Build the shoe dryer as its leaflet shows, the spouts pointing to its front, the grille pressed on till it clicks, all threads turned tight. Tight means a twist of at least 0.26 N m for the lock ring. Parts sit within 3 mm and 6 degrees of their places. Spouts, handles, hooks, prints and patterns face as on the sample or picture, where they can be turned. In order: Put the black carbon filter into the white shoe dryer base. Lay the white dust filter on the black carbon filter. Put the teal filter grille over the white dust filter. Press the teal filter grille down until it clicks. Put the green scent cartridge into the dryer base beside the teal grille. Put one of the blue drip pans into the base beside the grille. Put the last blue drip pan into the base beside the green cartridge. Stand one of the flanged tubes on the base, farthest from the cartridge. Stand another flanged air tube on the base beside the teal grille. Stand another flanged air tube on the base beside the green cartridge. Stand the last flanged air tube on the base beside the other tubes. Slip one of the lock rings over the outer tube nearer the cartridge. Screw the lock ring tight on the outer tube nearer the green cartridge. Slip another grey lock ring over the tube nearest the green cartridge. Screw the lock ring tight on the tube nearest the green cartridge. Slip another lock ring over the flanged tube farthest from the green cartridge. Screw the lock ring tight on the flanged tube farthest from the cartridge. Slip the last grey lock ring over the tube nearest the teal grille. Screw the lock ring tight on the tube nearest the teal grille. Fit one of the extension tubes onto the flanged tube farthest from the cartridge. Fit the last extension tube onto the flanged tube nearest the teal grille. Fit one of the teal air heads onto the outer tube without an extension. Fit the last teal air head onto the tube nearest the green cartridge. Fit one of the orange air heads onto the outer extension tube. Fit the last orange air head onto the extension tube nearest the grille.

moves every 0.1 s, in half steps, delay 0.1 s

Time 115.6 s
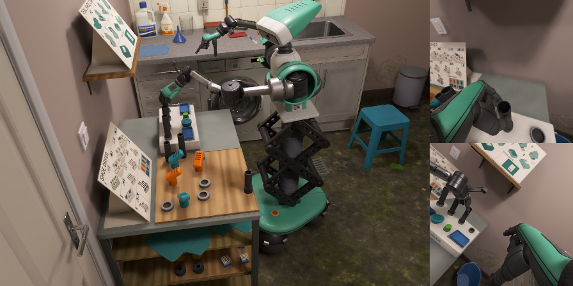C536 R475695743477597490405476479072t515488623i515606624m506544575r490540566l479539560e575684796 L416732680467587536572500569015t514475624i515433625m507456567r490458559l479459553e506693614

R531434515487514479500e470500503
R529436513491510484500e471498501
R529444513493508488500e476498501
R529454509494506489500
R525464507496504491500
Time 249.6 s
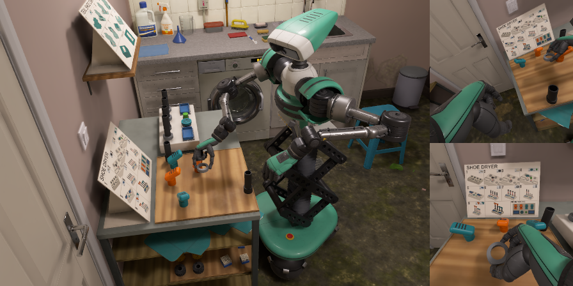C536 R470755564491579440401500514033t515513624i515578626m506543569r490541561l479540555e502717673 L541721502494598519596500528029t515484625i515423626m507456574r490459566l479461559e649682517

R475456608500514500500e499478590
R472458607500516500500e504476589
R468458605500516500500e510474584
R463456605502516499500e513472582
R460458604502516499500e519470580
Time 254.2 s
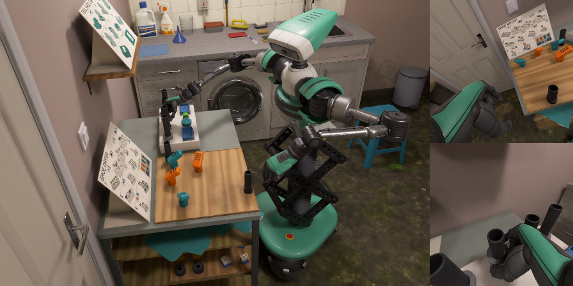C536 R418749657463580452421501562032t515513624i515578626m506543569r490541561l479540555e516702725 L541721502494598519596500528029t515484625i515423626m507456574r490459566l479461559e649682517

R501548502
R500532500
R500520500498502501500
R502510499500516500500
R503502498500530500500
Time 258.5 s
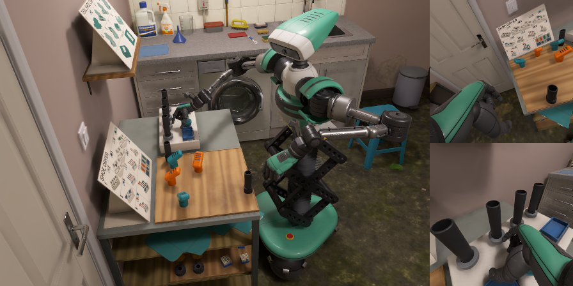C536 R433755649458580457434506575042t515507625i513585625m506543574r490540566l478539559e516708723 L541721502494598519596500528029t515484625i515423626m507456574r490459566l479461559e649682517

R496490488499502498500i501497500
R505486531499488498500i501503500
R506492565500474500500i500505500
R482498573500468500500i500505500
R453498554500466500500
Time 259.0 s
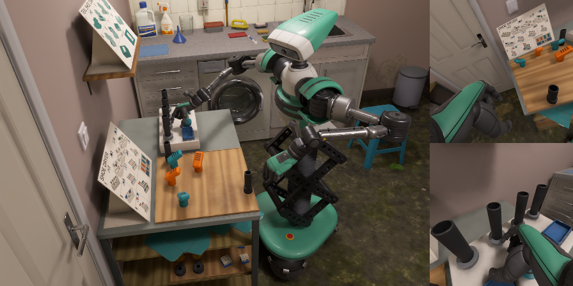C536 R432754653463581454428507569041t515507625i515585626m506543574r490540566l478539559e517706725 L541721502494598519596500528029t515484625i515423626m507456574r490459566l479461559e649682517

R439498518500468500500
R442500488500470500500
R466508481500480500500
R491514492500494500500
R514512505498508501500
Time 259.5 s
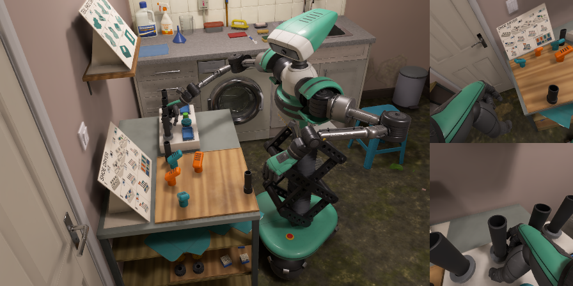C536 R421755655476581446414507550042t515507625i515586626m506543574r490540566l478539559e517704726 L541721502494598519596500528029t515484625i515423626m507456574r490459566l479461559e649682517

R525506514498516501500
R534506512500520500500e513494515
R540506503502520499500i499497499e507494510
R540506488500520497500
R538504477500520497500
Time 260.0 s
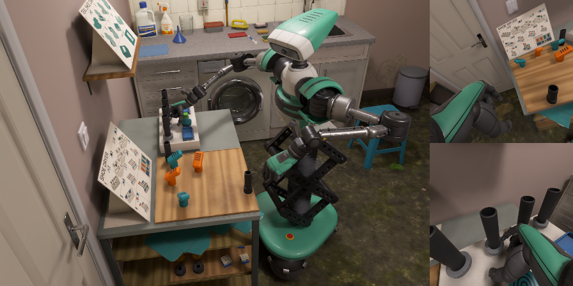C536 R427756657467580450421506561044t515507625i516589625m506543574r490540566l478539559e519703728 L541721502494598519596500528029t515484625i515423626m507456574r490459566l479461559e649682517

R531504465499520498500i499494500
R521504455499520498500i499492501
R508506447499520498500i500491501
R497506445498516497500i501491501
R492498462498510497500i502494501
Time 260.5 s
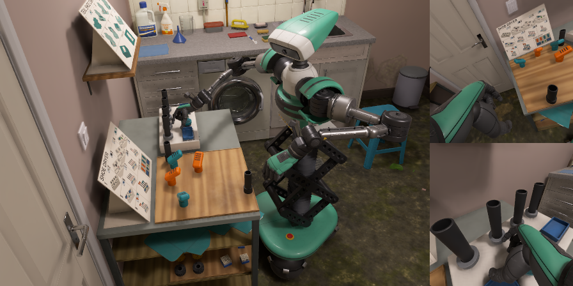C536 R433755649458580457434506575042t515507625i514585625m506543574r490540566l478539559e516707723 L541721502494598519596500528029t515484625i515423626m507456574r490459566l479461559e649682517

R497488490499502498500i501499500
R505484531500488500500i501503500
R506492565500476500500i500504500
R481498571500468500500i500503500
R453500554500466500500i500502500
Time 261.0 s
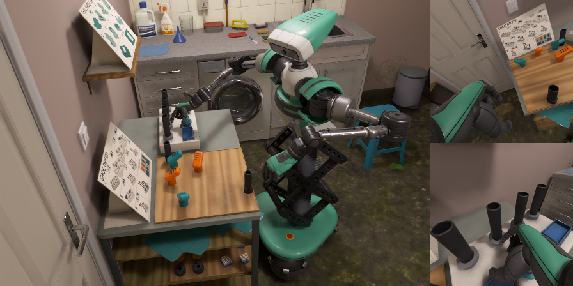C536 R432754653463581454428507569042t515507625i515585625m506543574r490540566l478539559e517706725 L541721502494598519596500528029t515484625i515423626m507456574r490459566l479461559e649682517

R439498518500466500500e497484502
R442500488500470500500
R466508481500480500500
R493516490500494500500
R514512505498508501500
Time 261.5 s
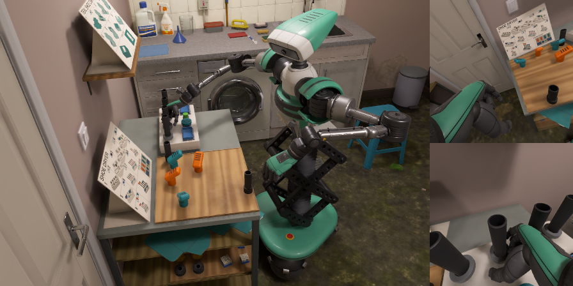C536 R421755655476581446414507550042t515507625i515586625m506543574r490540566l478539559e517703726 L541721502494598519596500528029t515484625i515423626m507456574r490459566l479461559e649682517

R525506514498516501500
R534504512500520500500
R540504503502520499500i499497500
R539504489500520497500
R536504478499520498500i498496500
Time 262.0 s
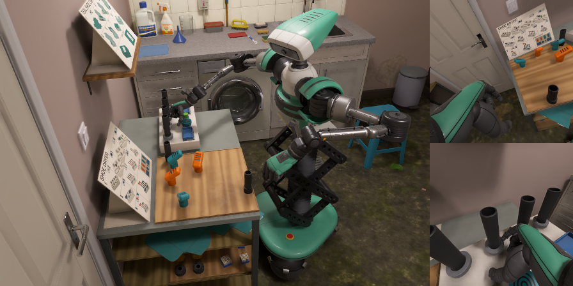C536 R428756657467580451422506563044t515507625i516589625m506543574r490540566l478539559e520704728 L541721502494598519596500528029t515484625i515423626m507456574r490459566l479461559e649682517

R531504465499520498500
R521506455500520497500i499493500
R508506447500520497500
R498506447498518497500i501492501e465520449
R494500462i502495501
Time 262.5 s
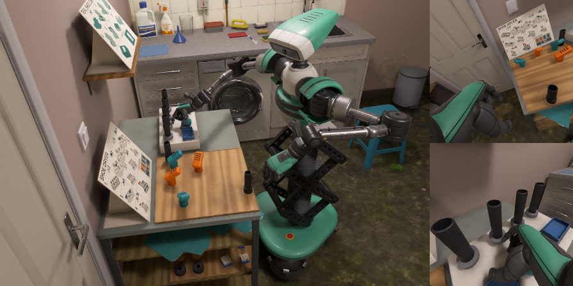C536 R432755648459580457434506575042t515507625i514585625m506543574r490540566l478539559e516708723 L541721502494598519596500528029t515484625i515423626m507456574r490459566l479461559e649682517

R497490490499502498500
R505486531500488500500i501503500
R506490565500476500500i500504500
R482496573500468500500
R453500554500466500500
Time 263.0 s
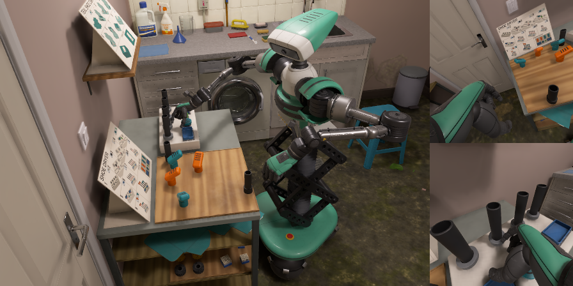C536 R432754653463581454428507569042t515507625i515585626m506543574r490540566l478539559e517706725 L541721502494598519596500528029t515484625i515423626m507456574r490459566l479461559e649682517

R437500516500468500500
R441500487500470500500
R466506481500480500500
R490514490
hold
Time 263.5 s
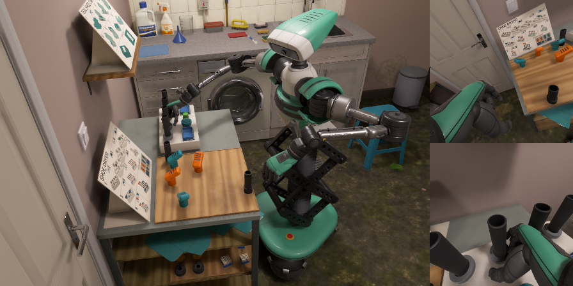C536 R421755655476581446414507550042t515508625i515586626m506543574r490540566l478539559e517704726 L541721502494598519596500528029t515484625i515423626m507456574r490459566l479461559e649682517

R503506498
hold
hold
R513504508499508498500
R525504514499516498500
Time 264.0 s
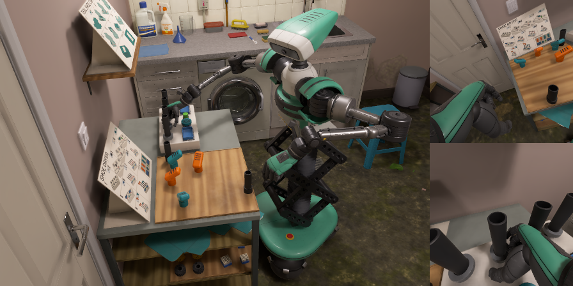C536 R422756655474580447415507551043t515508625i516587626m506543574r490540566l478539559e518705726 L541721502494598519596500528029t515484625i515423626m507456574r490459566l479461559e649682517

R535506514500520500500i499498499e511490514
R540506503500520500500e507494510
R540506490499520498500
R538504477500520497500i498496500
R530504463500520497500
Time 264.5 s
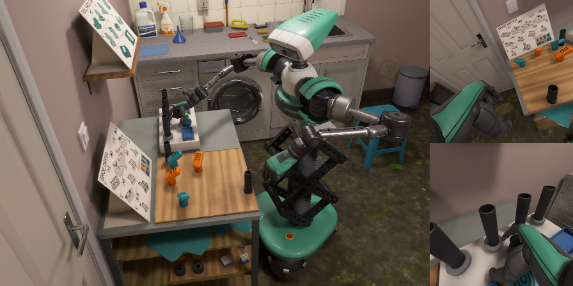C536 R430756656465580452425506566044t515507625i515590624m506543574r490540566l478539559e519704728 L541721502494598519596500528029t515484625i515423626m507456574r490459566l479461559e649682517

R520504453499520498500i499493501
R508506447498518497500
R495506446498516497500i502492501
R492500462498510497500i502495501
R496490488499502498500
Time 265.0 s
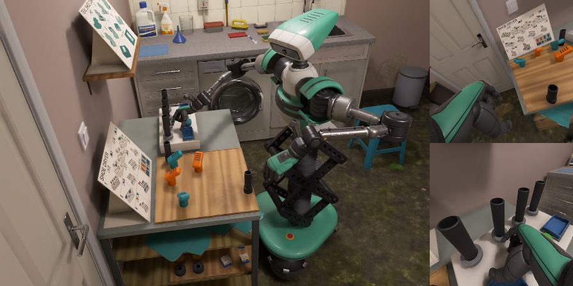C536 R432756646458580458435506576041t515507625i514583625m506543574r490540566l478539559e514709720 L541721502494598519596500529029t515484625i515423626m507456574r490459566l479461559e649682517

R504486532500488500500i501502500
R506492565500476500500i501504500
R483498572500468500500
R455498553500466500500i500502500
R439498518500468500500
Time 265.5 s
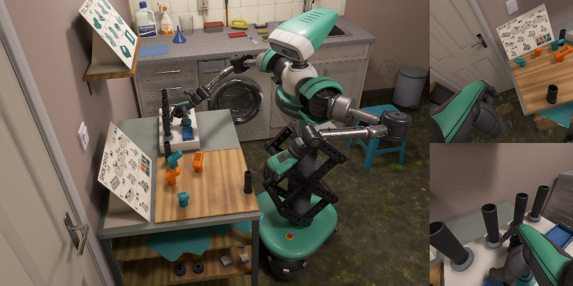C536 R430754656466581451424507564042t515507625i515586626m506543574r490540566l478539559e519705728 L541721502494598519596500528029t515484625i515423626m507456574r490459566l479461559e649682517

R441500487500470500500e479494481
R465508479500480500500e481500481
R491514492
R515514507500508500500
R526506515500516500500
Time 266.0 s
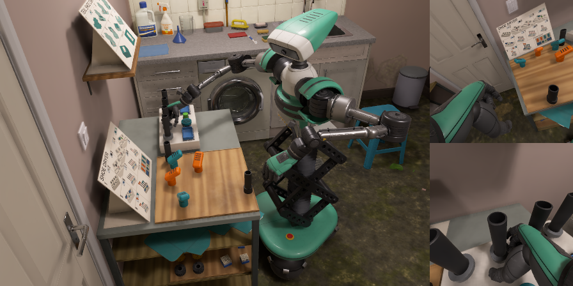C536 R421756655475581446414507550042t515507625i516587626m506543574r490540566l478539559e517704726 L541721502494598519596500528029t515484625i515423626m507456574r490459566l479461559e649682517

R534506512500520500500
R540504503499520498500
R540504488499520498500i498497500
R538504477499520498500
R530504463499520498500i498495500
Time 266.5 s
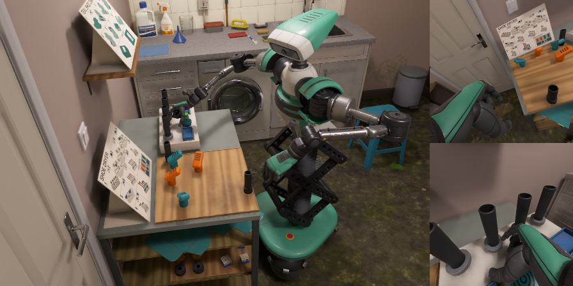C536 R429756656466580451423506564044t515507625i515590625m506543574r490540566l478539559e520704729 L541721502494598519596500528029t515484625i515423626m507456574r490459566l479461559e649682517

R521506455500520497500i500493500
R508506447500520497500i501491500
R497506445498518497500i502491500
R493500460
R497488490499502498500i501499501
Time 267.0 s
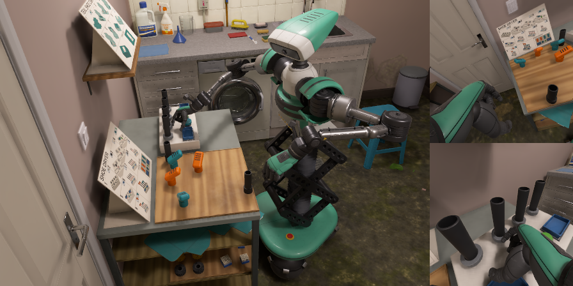C536 R432757646459581458436507576041t515507625i514583625m506543574r490540566l478539559e514710720 L541721502494598519596500529029t515484625i515423626m507456574r490459566l479461559e649682517

R505484534500488500500i501503501
R506492565500476500500i500504500e540458565
R482500570500468500500
R455498553500466500500
R439498518500466500500
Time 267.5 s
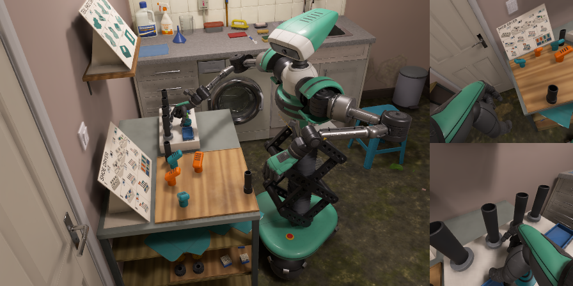C536 R430755656466581451424507564042t515507625i515586625m506543574r490540566l478539559e519705728 L541721502494598519596500528029t515484625i515423626m507456574r490459566l479461559e649682517

R442500488500470500500
R465508479500480500500
R490514490500494500500
R515512507498508501500
R528506514498516501500
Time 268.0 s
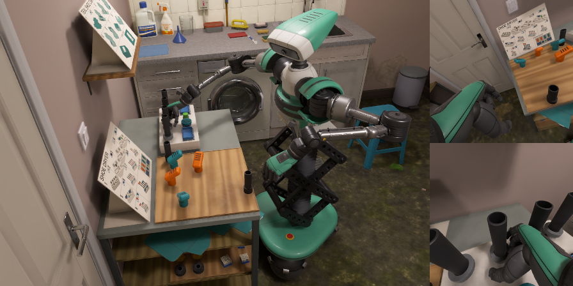C536 R421756655475581446414507551042t515508625i515587625m506543574r490540566l478539559e517704726 L541721502494598519596500528029t515484625i515423626m507456574r490459566l479461559e649682517

R534506512500520500500
R537504503502520499500
R539504489500520497500i499497501
R538504477499520498500
R531504465499520498500i499495501
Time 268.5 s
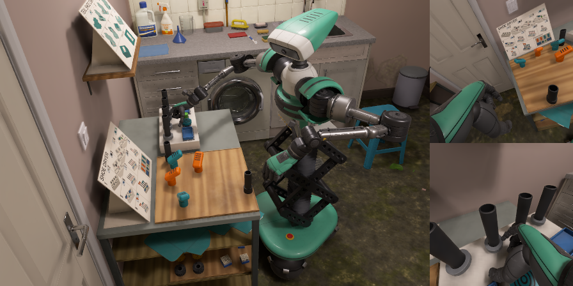C536 R429756656466580451423507564044t515507625i515591625m506543574r490540566l478539559e520705728 L541721502494598519596500528029t515484625i515423626m507456574r490459566l479461559e649682517

R522506456499520498500i499492500
R509508448500520497500i500490500e467522455
R498508447500518497500i502490500
R493500460i502493501
R498490487
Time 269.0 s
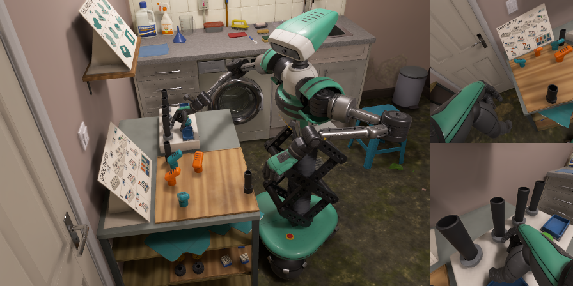C536 R432757646458581458436506576041t515507625i515583625m506543574r490540566l478539559e514710720 L541721502494598519596500529029t515484625i515423626m507456574r490459566l479461559e649682517

R504486532497488500500i500503500
R506492565497474500500i500504500
R483498572500468500500i500504500
R455498553500468500500i500502500
R439500518500468500500
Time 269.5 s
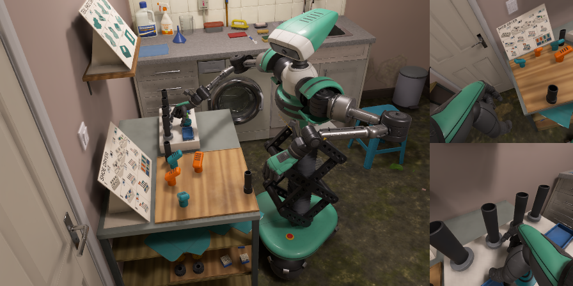C536 R430755656466581451424507564042t515507625i515585626m506543574r490540566l478539559e519705728 L541721502494598519596500528029t515484625i515423626m507456574r490459566l479461559e649682517

R442498488500470500500
R466508481500480500500
R490514490
R514514505500506500500
R526506515500516500500e508492511
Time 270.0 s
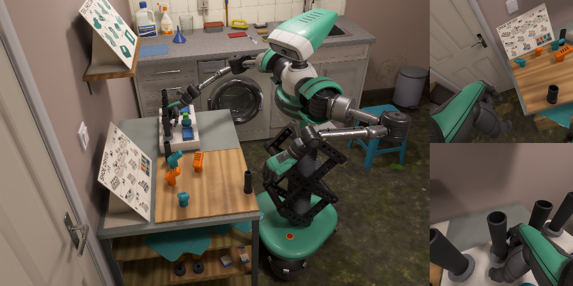C536 R422757655474580446414507551043t515507625i516587626m506543574r490540566l478539559e518705726 L541721502494598519596500528029t515484625i515423626m507456574r490459566l479461559e649682517

R535506514500520500500
R540504503500520500500
R540504488500520497500i499497500
R539502479500520497500i499494500
R532494479499516498500i499493500
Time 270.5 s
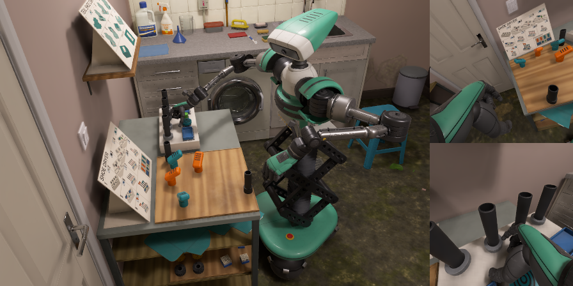C536 R429757656466581451423507564045t515507625i515592625m506543574r490540566l478539559e520705728 L541721502494598519596500528029t515484625i515423626m507456574r490459566l479461559e649682517

R519486486i500491500
R486486511500492500500
R454494529500476500500i501500500
R439498518500468500500i500503500
R441496491500470500500
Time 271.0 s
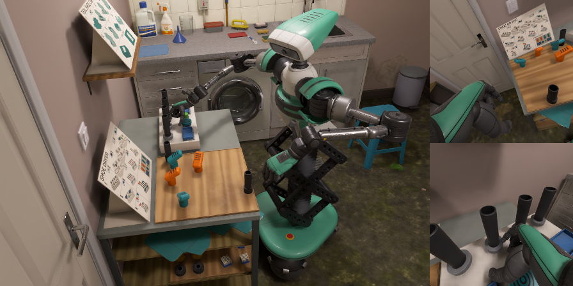C536 R427755657469581449420507560041t515507625i515584625m506543574r490540566l478539559e520704729 L541721502494598519596500528029t515484625i515423626m507456574r490459566l479461559e649682517

R464496482500480500500
R487498489
hold
hold
hold
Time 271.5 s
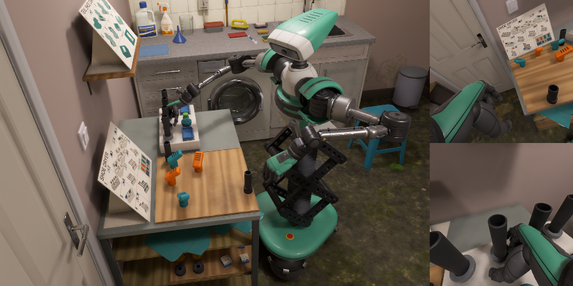C536 R421755655476581446414507550042t515507625i515586625m506543574r490540566l478539559e517705726 L541721502494598519596500528029t515484625i515423626m507456574r490459566l479461559e649682517

hold
R497502502504508502500
R494504505508516504500
R492504503509520506500
R492506503509518506500t500502500i500496500
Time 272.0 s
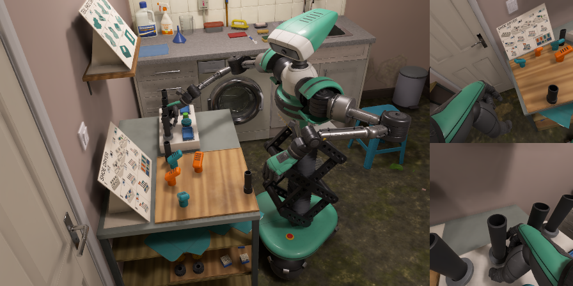C536 R420755656470582451417504556042t515507625i515586625m506543574r490540566l478539559e517706725 L541721502494598519596500528029t515484625i515423626m507456574r490459566l479461559e649682517

R496520501505512504500t500504500i500494500
R498532501i500494500
R500524500t500504500i500495500
R501508502t500503500i500495500
Rt500503500i501500500
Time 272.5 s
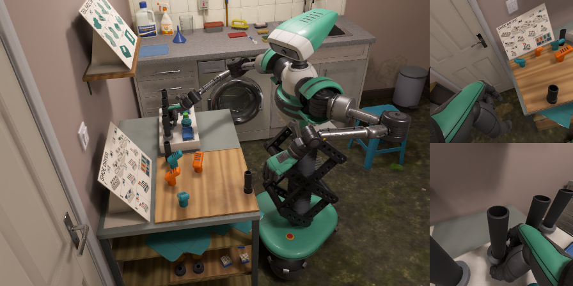C536 R419760656465583456421500562034t515512625i515579625m506543574r490540566l478539559e515709722 L541721502494598519596500528029t515484625i515423626m507456574r490459566l479461559e649682517

Rt500503500i500501500
R500500500t500504500
Rt500504500
Rt500505500i500494500
Rt501517497i502482497m500500498r500500497l501500498
R500500500500502500500t502529493i503471493m500500497
R502500499500512500500t503531492i504470492m500500497r500500497l501500497e492498493
R502498499500524500500t503533491i503468491m500500497r500500497
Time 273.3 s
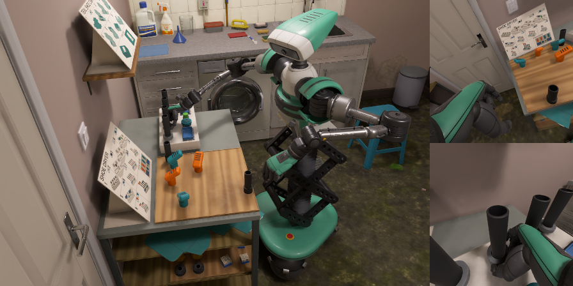C536 R419760656465583456422500563029t514516624i515578625m506543571r490540564l479539558e515709722 L541721502494598519596500528029t515484625i515423626m507456574r490459566l479461559e649682517

R502498499500530500500i503468491m500500497l500500498
R502500499500532500500m500500497r500500497l500500498
R503500500500532500500t505532491m500500497l500501498
R503500500502530499500m500500497r500500497l500501498
R502500499503524500500
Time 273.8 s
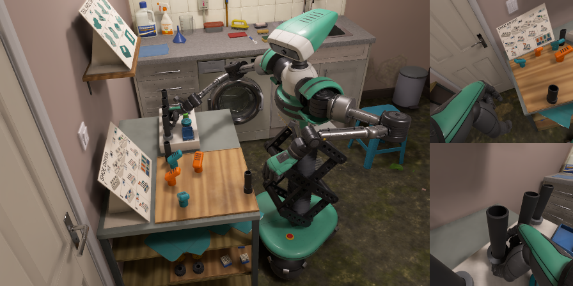C536 R419760656455583466440501580029t513517624i516578625m506543567r491540560l479540554e512711717 L541721502494598519596500528029t515484625i515423626m507456574r490459566l479461559e649682517

R502500499501516502500t506532491m500500497r499501498l500501498
R501500502500512500500
R501500502500512500500
R501500502501512502500t507532491m500501499r500501499l500501499
R501500502501512502500
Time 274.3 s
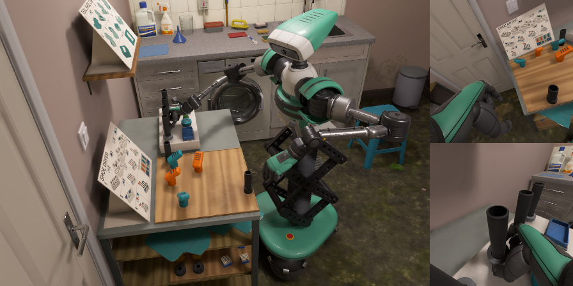C536 R419760656451583472451501587029t513517624i517577625m506544563r490541557l478541552e510713712 L541721502494598519596500528029t515484625i515423626m507456574r490459566l479461559e649682517

R501500502502512499500
R500498500502512499500m500501500r500501499
R500500500500514500500
R501500502501514502500
R503500500501512502500t508533491r500501500
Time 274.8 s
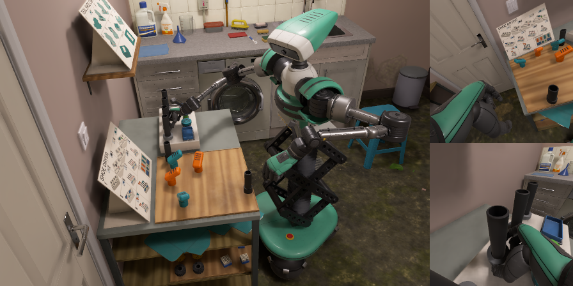C536 R419760656449583476459501591030t513516624i517577625m506545563r490542556l478542551e509714709 L541721502494598519596500528029t515484625i515423626m507456574r490459566l479461559e649682517

R501500502500512500500
R501500502500512500500
R501500502502514499500
R500500500500496500500t510533491
hold
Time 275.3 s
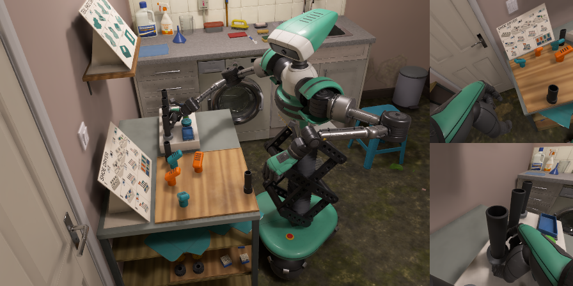C536 R419760656448583481466501594030t512517624i517578625m506545563r490543556l478542551e508715706 L541721502494598519596500528029t515484625i515423626m507456574r490459566l479461559e649682517

hold
hold
hold
R500500500500508500500t510533491
R500498500500514500500
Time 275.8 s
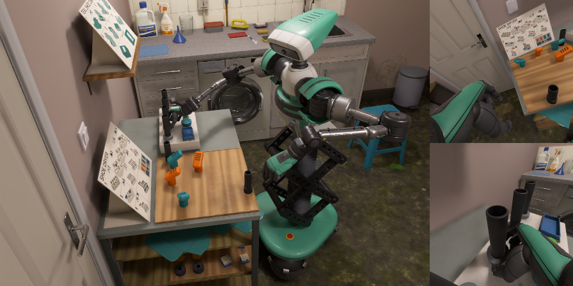C536 R419760656448583478462501592030t513516624i517578625m506545563r490543556l478542551e508715708 L541721502494598519596500528029t515484625i515423626m507456574r490459566l479461559e649682517

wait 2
Rt512533491
R500500500
R500500500500504500500
R499500498500510500500
R499500498500514500500
